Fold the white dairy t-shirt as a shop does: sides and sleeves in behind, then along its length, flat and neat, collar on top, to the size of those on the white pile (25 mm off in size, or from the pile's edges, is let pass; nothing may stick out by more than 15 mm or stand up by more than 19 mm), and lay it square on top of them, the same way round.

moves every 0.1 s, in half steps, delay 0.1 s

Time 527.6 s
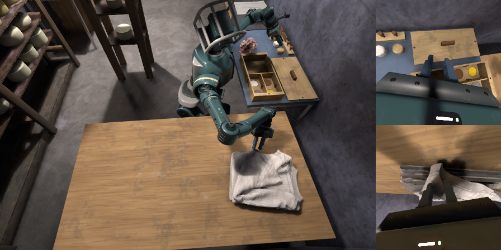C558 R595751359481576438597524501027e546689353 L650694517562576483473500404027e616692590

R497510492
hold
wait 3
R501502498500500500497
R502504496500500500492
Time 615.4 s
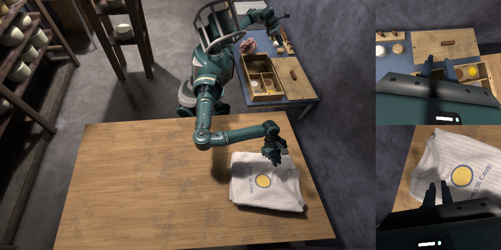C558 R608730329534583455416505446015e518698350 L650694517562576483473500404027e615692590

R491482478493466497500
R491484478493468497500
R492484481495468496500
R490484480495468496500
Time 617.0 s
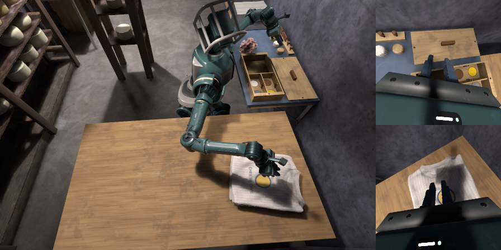C558 R602719316566573483475500403015e504709353 L650694517562576483473500404027e616692590

R496500500
R479500501
R460500501
R446500501
R439500502
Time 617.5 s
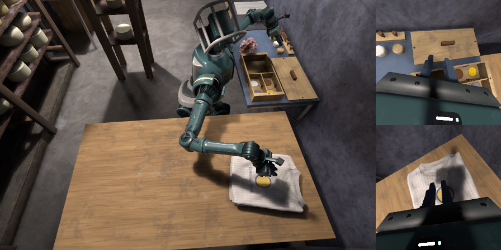C558 R598719317566573483474500403015e501711355 L650694517562576483473500404027e616692590

R444502502
R453502502e479532517
R473500501
hold
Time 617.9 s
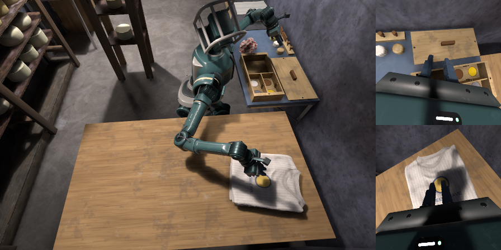C558 R586719317566573482474500403015e495718359 L650694517562576483472500404027e616692590

hold
R500500500
R496500500
R479502501
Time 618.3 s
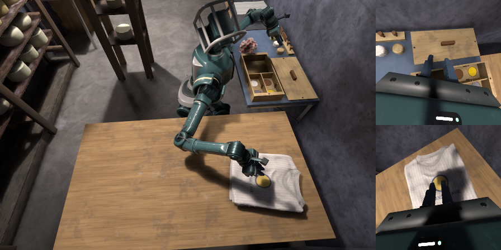C558 R585719317566573483475500403015e495719359 L650694517562576483473500404027e615692590

R462504502
R446504501
R439504502
R442504501
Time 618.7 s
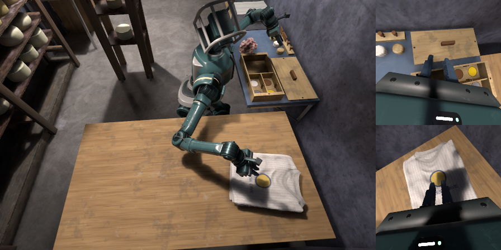C558 R577720317566573483474500403015e491722362 L650694517562576483473500404027e615692590

R453504502e485524517
R473502501
hold
R500500500
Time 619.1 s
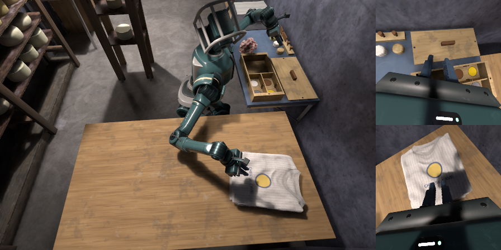C558 R567720318566573483474500403015e488727365 L650694517562576483473500404027e616692590

hold
R497502501
R481502502
R461502504
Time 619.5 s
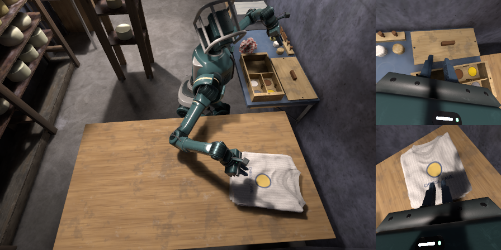C558 R567721318566573483474500403015e487727365 L650694517562576483473500404027e616692590

R445504505
R439506507e484526524
R444504507
R454504505
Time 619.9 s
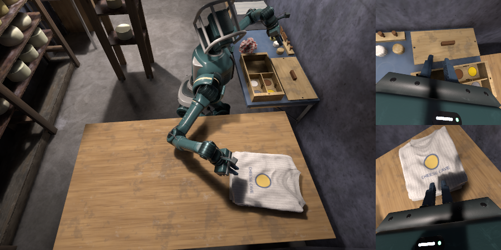C558 R555721319566573482474500403015e484731370 L650694517562576483473500404027e616692590

R472502502
hold
hold
hold
R529512485501498507500
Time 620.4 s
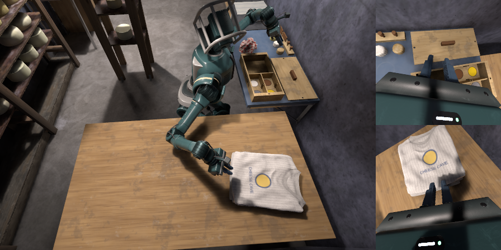C558 R550721320566573483474500403015e482733372 L650694517562576483473500404027e616692590

R559522468503496517500e528462460
R573526464504496520500e538452452
R570524464504498520500e539448454
R568524464504498520500e546444455
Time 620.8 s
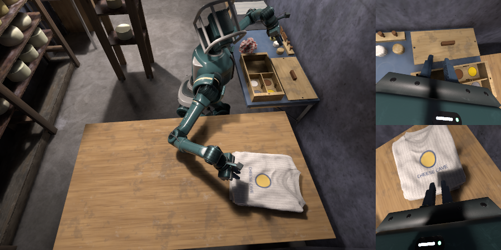C558 R560725314559580486477500403015e487726366 L650694517562576483473500404027e616692590

R570524464504496520500
R570524464502496519500
R570524464502496519500
R570524464503498517500
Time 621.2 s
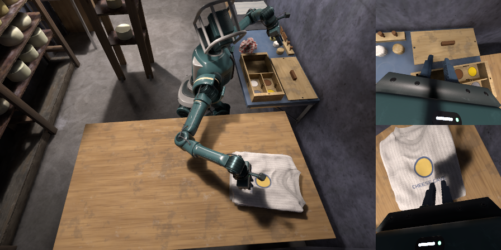C558 R575731306546588490480500402015e498713356 L650694517562576483473500404027e616692590

R570526464503498517500
R570526464504496520500
R569526466503496517500
R559528473502498510500
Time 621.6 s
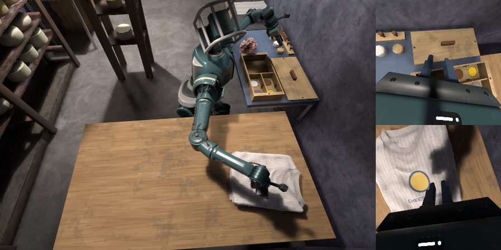C558 R590737298533594494482500402015e517699350 L650694517562576483473500404027e616692590

R547532480
R543534483e556488504
R541534484
R527534490
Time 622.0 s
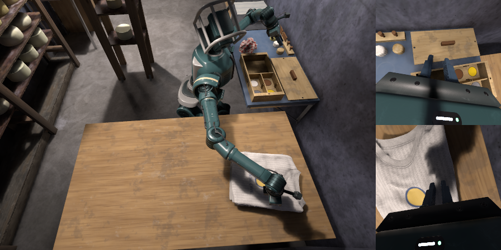C558 R601744293529596496483500401015e534694350 L650694517562576483473500404027e616692590

R508536497
R498522499
hold
hold
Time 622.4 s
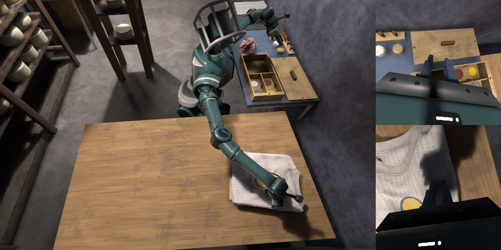C558 R604750292529596495483500401015e538695350 L650694517562576483473500404027e616692590

hold
R500506500
R500512500
R502514501
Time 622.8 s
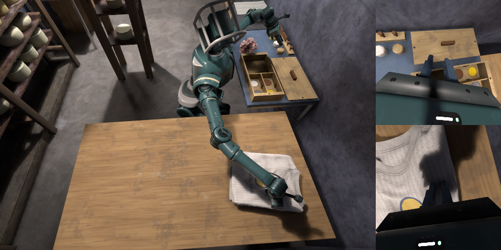C558 R604751292529595495483500401015e538695350 L650694517562576483473500404027e616692590

R501514503
R500508504
R500504504
R502500505
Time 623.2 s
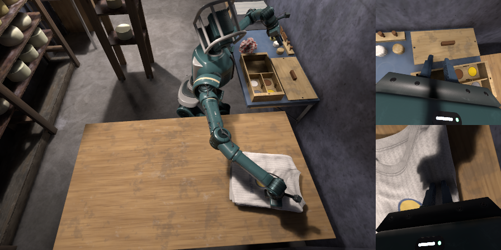C558 R604753293529595495483500401015e537696350 L650694517562576483473500404027e616692590

R501500507
R499500506
R499502506
R499502506
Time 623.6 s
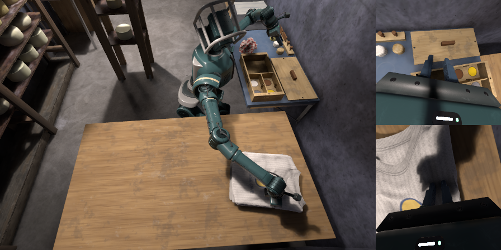C558 R604753294529595495483500401015e536696350 L650694517562576483473500404027e616692590

R500500504
R501500503
R501500503
hold
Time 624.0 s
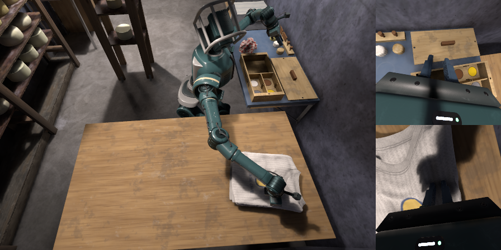C558 R604753295529595495483500401015e535696350 L650694517562576483473500404027e616692590

hold
R500488500
R500476500
R501462503
R503456504
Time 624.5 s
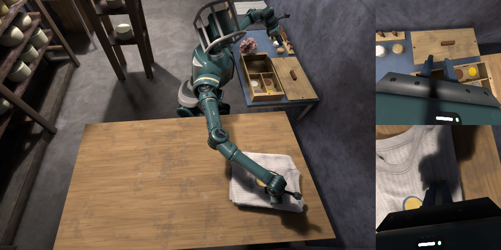C558 R604751295529595495483500401015e535695350 L650694517562576483473500404027e616692590

R505452504
R503454504
R501472503
hold
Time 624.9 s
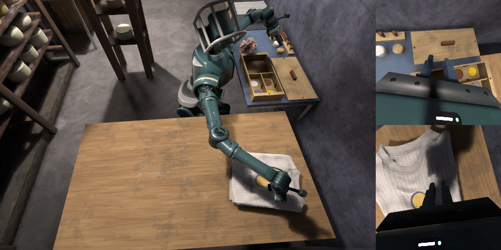C558 R605741296529595495483500401015e535693350 L650694517562576483473500404027e616692590

hold
hold
hold
R517500535
R536502570
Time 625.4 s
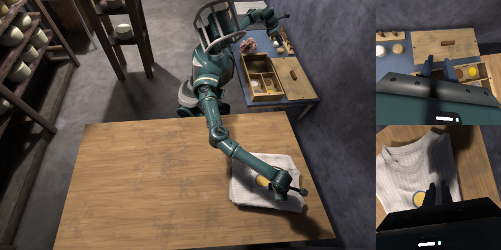C558 R605740297529595495483500401015e535692350 L650694517562576483473500404027e616692590

R543502582
R543502582
R543502582
R542502584e508488502
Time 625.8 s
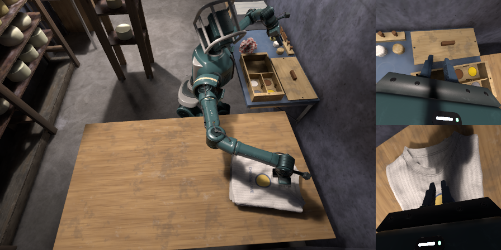C558 R615740315529595495483500401015e532693350 L650694517562576483473500404027e616692590

R543502582
R543502582
R543504582
R539506576
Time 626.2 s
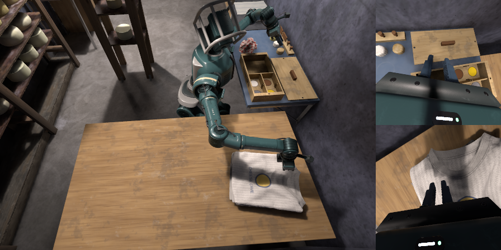C558 R624741333529595495483500401015e535691351 L650694517562576483473500404027e616692590

R528520553
R514536527
R508544515
R506542512
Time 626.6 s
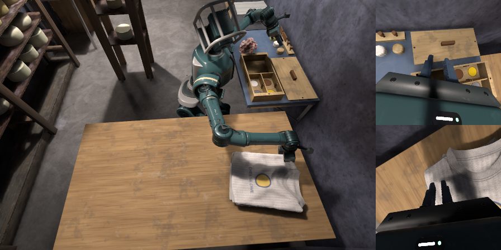C558 R630746343529595495483500401015e539690351 L650694517562576483473500404027e616692590

R504526506
hold
R500500500
hold
R500502500
R500506500
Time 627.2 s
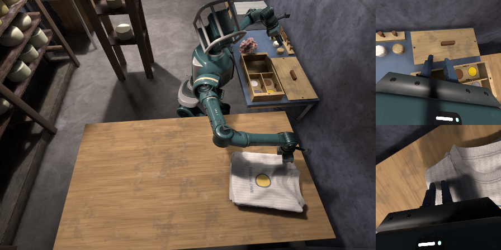C558 R630751344529595495483500401015e540692351 L650694517562576483473500404027e616692590

R500510500
R500512500e502496501
R500512500
R499506497
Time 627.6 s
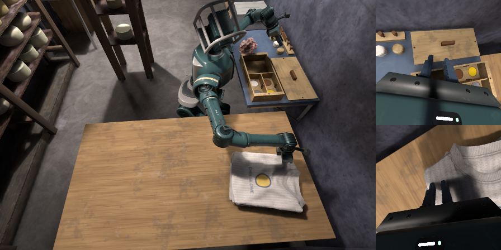C558 R630753344529595495483500401015e540692351 L650694517562576483473500404027e616692590

R498504495
R499502493
R501500494
R501500494
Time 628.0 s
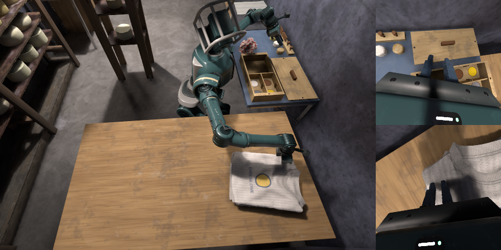C558 R630753343530595495483500401015e540692351 L650694517562576483473500404027e616692590

R499500493
R499502493
hold
R499500497
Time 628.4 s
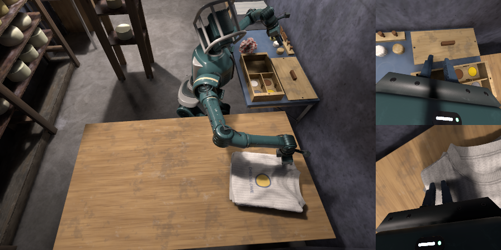C558 R630753342530595495483500401015e540692351 L650694517562576483473500404027e616692590

hold
hold
hold
R500490500
R500478500
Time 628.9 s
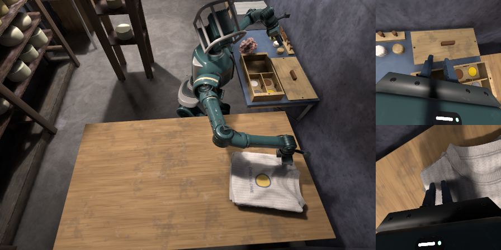C558 R630753342529595495483500401015e540692351 L650694517562576483473500404027e616692590

R498464499
R496454500
R495450502
R496454503
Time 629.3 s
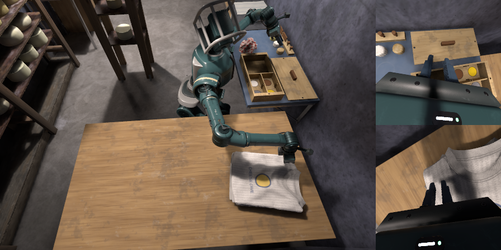C558 R629745342530595495483500401015e539690351 L650694517562576483473500404027e616692590

R497472501
R500490500
hold
hold
R500502509493512497500
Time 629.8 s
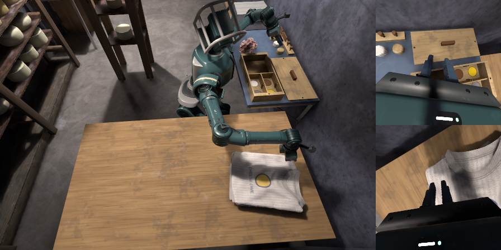C558 R629740342530595495483500401015e539689351 L650694517562576483473500404027e616692590

R500502518485524490496
R500502522484528488500
R500502522484528488496
R501504521484526488500
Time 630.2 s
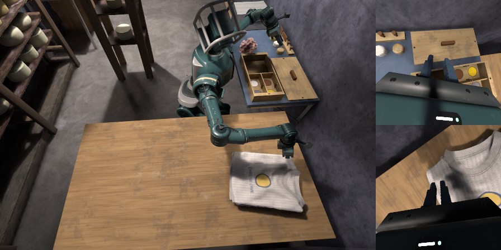C558 R629740345533593483469493405011e537689351 L650694517562576483473500404027e616692590

R500502522484526488495e504490502
R500502522484528488500e512488503
R500502522484528486500e520490505
R500504522484528486500
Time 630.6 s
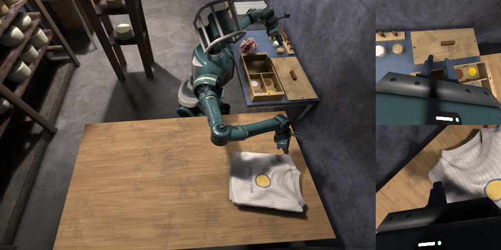C558 R629740350536586464450485415000e538688351 L650694517562576483473500404027e616692590

R500504522484528488500
R502504523485528489500
R502504523485528489500
R500502522484528488500
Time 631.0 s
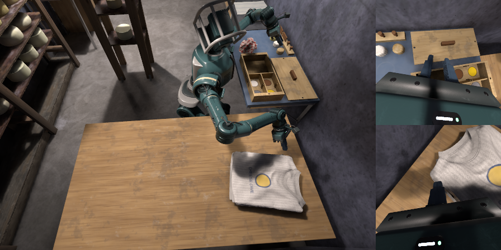C558 R630741355535577446432481429000e544686353 L650694517562576483473500404027e615692590

R500502522484528488500
R500502522484528488500
R500504522484526486500e558490527
R501510512484526486500
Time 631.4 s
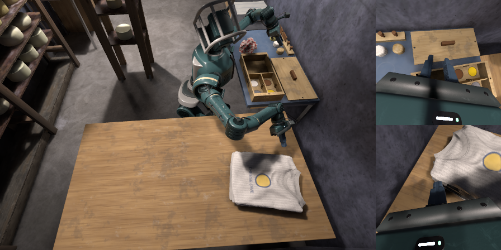C558 R630741360528566431417481448000e556684357 L650694517562576483473500404027e615692590

R501514503485526489500
R501518498487524490500
R502518496487524490500
R500516496485524489500
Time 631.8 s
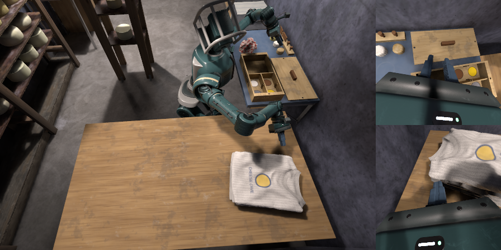C558 R630744361519555419407484467000e566684362 L650694517562576483473500404027e616692590

R501516498485524489500
R501518498485524489500
R501518498487524490500
R501516498487524490500
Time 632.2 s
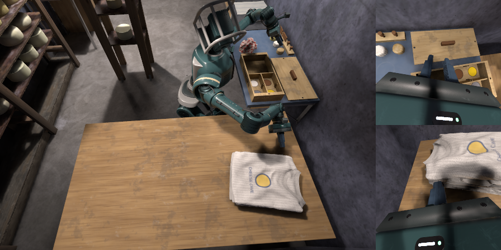C558 R630748360508545411402490486000e575689367 L650694517562576483473500404027e616692590

R501516498485524489500
R502518496485524490500
R502516496486522491500e531518528
R500510500492514494500e518510517
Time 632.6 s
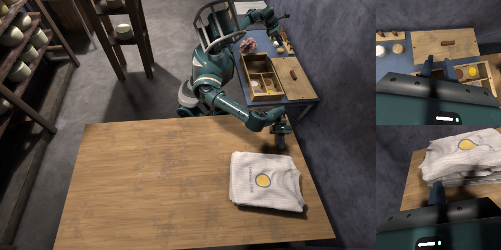C558 R630751359494534406400497505000e583695372 L650694517562576483473500404027e616692590

hold
hold
hold
R498500490
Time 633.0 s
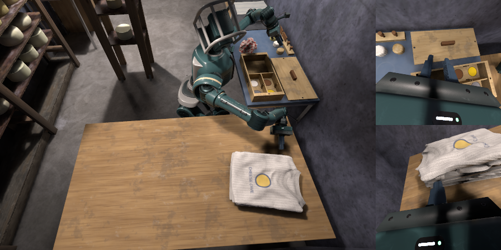C558 R630753359489531406401500512000e585696374 L650694517562576483473500404027e616692590

R494500480
R494502475
R495502478
R497500483
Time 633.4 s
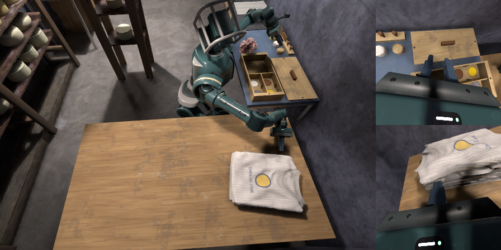C558 R629753356489531406401500512000e583696372 L650694517562576483473500404027e616692590

R500500487
R499500488
R499500488
R499500488
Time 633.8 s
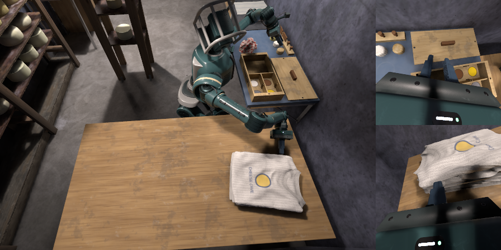C558 R629753353489531406401500512000e582696371 L650694517562576483473500404027e616692590

R501500489
R501500489
R499500488
R499500488
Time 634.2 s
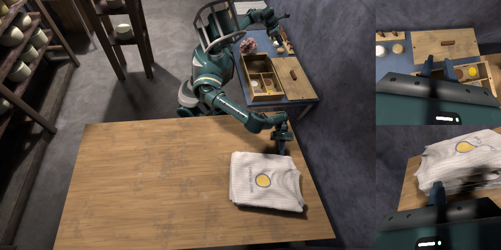C558 R629753350489531406401500512000e581696370 L650694517562576483473500404027e616692590

R499500488
hold
hold
hold
